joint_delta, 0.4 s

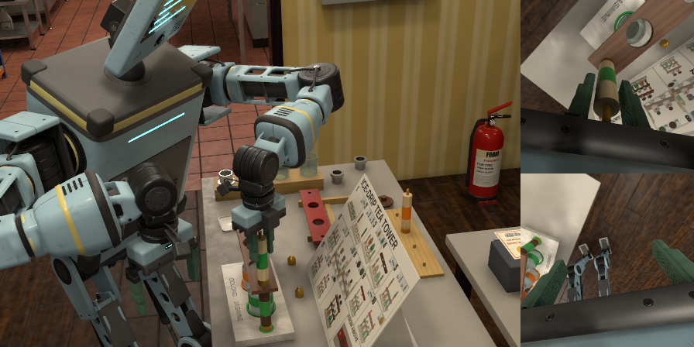R joints 116 58 -85 118 -82 98 -114, 419 -270 317, 0 0 -100, -10 -100 0, 110. L joints 117 14 -100 102 -85 81 78, 415 1 237, -1 0 -100, 16 99 0, 32. Torso joints 458. Base. Camera 1149 -885 1055, -55 68 -48, 79 61 -6

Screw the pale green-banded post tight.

R500499500500500500500500 L503500498503498496722485
